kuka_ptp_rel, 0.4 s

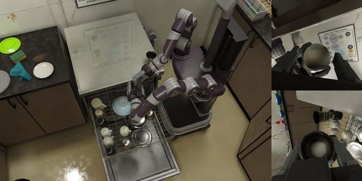R joints -37 -11 39 110 62 -27 37, 474 13 930, 84 14 -52, -48 -23 -84, 73. L joints 7 64 -18 89 -110 -103 13, 492 38 912, -28 -96 -8, 84 -28 47, 82. Torso joints 520. Base. Camera 753 857 2241, -16 -50 -85, -95 31 0

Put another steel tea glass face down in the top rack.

R: GRIP(63.7)
L: PTP_REL {A1 0.04, A2 -0.12, A3 0.00, A4 0.08, A5 -0.13, A6 0.06, A7 -0.35}
L: GRIP(49.9)
